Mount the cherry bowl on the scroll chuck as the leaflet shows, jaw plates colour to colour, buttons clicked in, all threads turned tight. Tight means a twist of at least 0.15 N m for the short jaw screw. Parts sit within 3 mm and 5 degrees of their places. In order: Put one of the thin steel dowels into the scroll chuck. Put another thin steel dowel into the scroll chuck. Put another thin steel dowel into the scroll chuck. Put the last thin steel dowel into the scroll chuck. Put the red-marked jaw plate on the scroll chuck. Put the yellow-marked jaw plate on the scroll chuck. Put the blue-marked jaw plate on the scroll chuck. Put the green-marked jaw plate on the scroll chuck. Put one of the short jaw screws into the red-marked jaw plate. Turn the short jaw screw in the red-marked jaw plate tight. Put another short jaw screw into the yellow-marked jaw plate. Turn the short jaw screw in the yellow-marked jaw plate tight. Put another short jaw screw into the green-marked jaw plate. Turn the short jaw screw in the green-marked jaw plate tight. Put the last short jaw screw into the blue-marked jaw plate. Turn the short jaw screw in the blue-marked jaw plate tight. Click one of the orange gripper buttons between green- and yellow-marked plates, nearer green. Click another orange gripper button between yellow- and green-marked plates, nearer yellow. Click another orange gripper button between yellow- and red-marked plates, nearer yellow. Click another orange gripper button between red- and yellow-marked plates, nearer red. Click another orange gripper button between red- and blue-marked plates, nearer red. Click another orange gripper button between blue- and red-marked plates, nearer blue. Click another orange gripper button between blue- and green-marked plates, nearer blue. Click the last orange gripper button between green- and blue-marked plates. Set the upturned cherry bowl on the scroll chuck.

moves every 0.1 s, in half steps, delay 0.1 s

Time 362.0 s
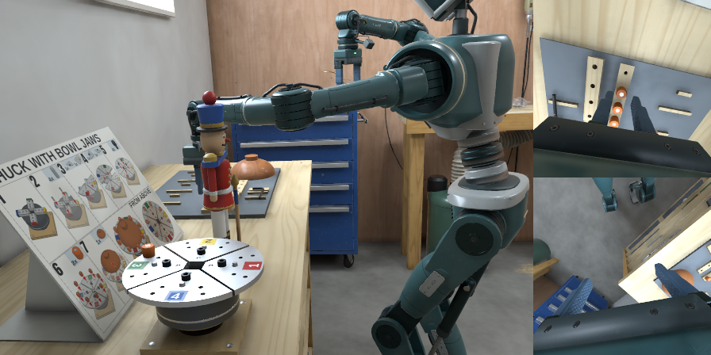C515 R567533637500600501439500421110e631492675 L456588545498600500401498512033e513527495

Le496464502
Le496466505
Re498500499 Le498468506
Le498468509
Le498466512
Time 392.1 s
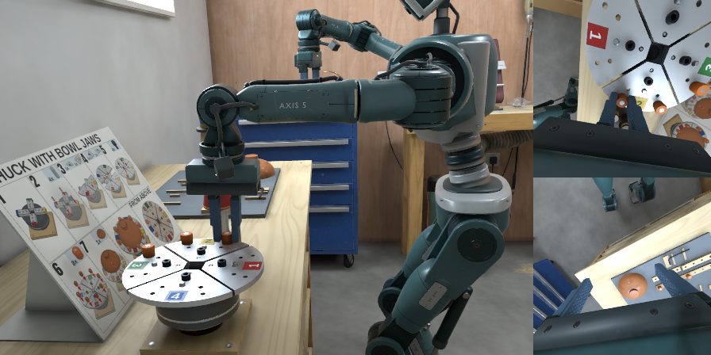C515 R533533609499600500463500407110e584491662 L479573426496600501401496511019e556520425

L501508498
L501502498
L501498498
L500496497
hold
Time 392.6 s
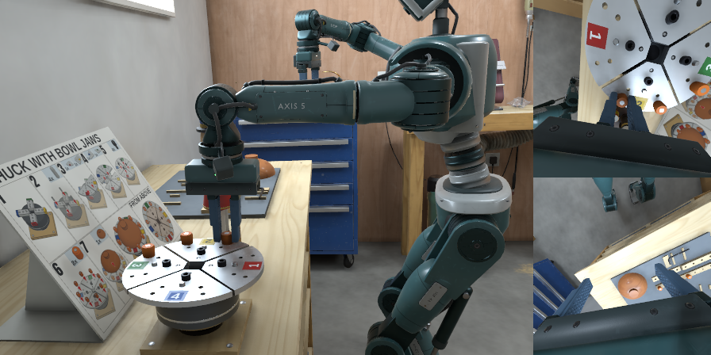C515 R533533609500600501462500407110e584491662 L479573426497600502401497511019e556520425

hold
L501496498500500500511
hold
hold
hold
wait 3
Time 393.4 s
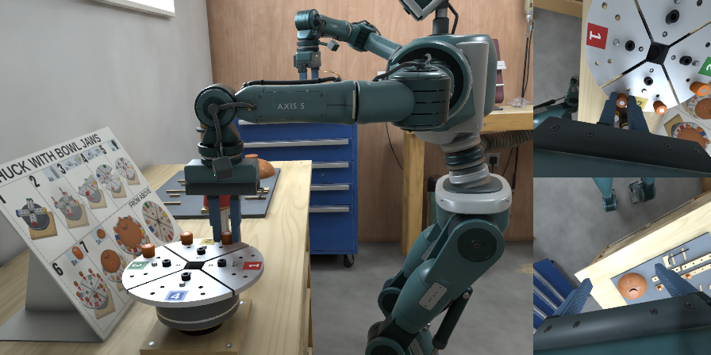C515 R533533609500600501463500407110e584491662 L480572426497600502401497511030e556520425

hold
hold
hold
L500484500
L502468501500500500503
L514466511500502500500
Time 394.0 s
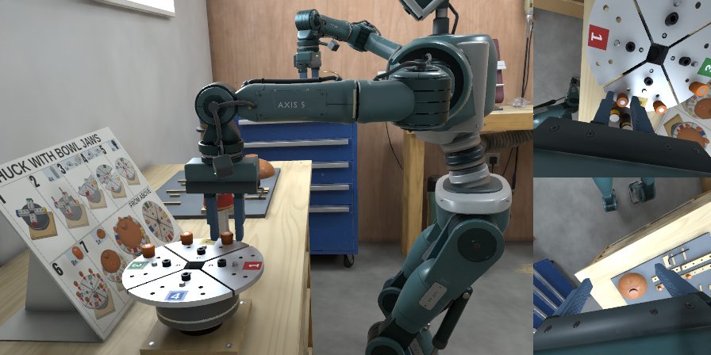C515 R533533609500600501463500407110e584491662 L480570426497600502401497511030e556520425

L533474522500506500500
L559484538500510500500e554506482
L579492549498512499500e569510479
Re500500500 L592496558498514499500e575512484
L597496561500514500500e578508486
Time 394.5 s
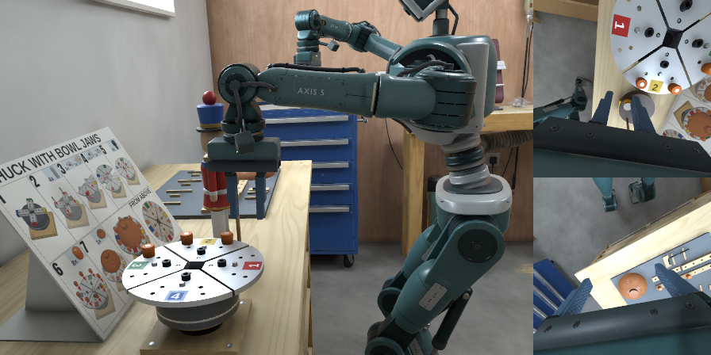C515 R533533609500600501462500407110e584491662 L493565434497600501402497518033e570522421

L597500564501514498500e574508491
L593502563501514498500e565510496
L581502566501514498500
L562504569501510498500
L526508578
